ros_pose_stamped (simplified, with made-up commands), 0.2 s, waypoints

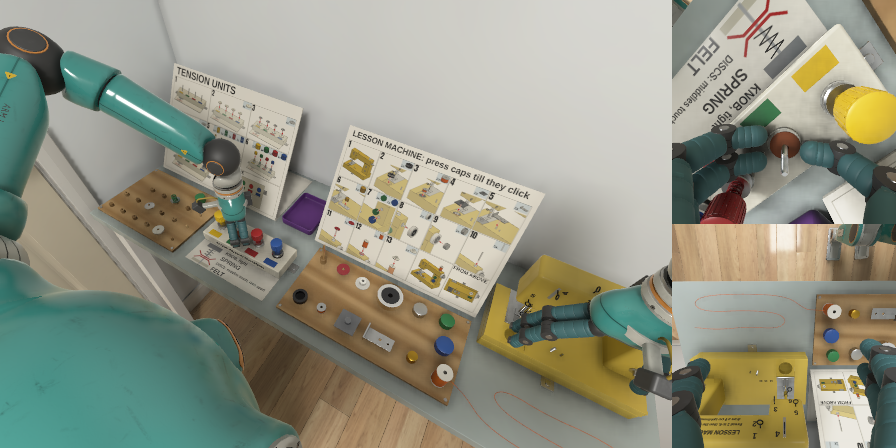R 355 -467 245, 0 0 -100, 0 100 0, 126, tips 0 -75 146, 12 74 147, -12 74 147. L 440 178 26, -1 0 -100, 74 67 0, 25, tips 0 21 130, 12 -21 131, -12 -21 131. Base. Camera 78 -225 656, 61 25 -75, 44 -90 6
right_pose: {position: {x: 0.3553, y: -0.4665, z: 0.2449}, orientation: {x: 0.000, y: 1.000, z: 0.000, w: 0.000}}
right_gripper: {position: 0.1261}
right_thumb: {thumb_x: 0.0000, thumb_y: -0.0749, thumb_z: 0.1456}
right_index: {index_x: 0.0115, index_y: 0.0736, index_z: 0.1467}
right_middle: {middle_x: -0.0115, middle_y: 0.0736, middle_z: 0.1467}
left_pose: {position: {x: 0.4402, y: 0.1779, z: 0.0257}, orientation: {x: -0.408, y: -0.913, z: 0.000, w: 0.003}}
left_gripper: {position: 0.0247}
left_thumb: {thumb_x: 0.0000, thumb_y: 0.0210, thumb_z: 0.1296}
left_index: {index_x: 0.0115, index_y: -0.0207, index_z: 0.1305}
left_middle: {middle_x: -0.0115, middle_y: -0.0207, middle_z: 0.1309}
base: {forward: 0.0000, left: 0.0000, turn_left: 0.000}

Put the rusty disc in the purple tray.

right_pose: {position: {x: 0.3553, y: -0.4665, z: 0.2449}, orientation: {x: 0.001, y: 1.000, z: 0.000, w: 0.000}}
left_gripper: {position: 0.0185}
left_thumb: {thumb_x: 0.0000, thumb_y: 0.0193, thumb_z: 0.1296}
left_index: {index_x: 0.0115, index_y: -0.0157, index_z: 0.1305}
left_middle: {middle_x: -0.0115, middle_y: -0.0157, middle_z: 0.1309}
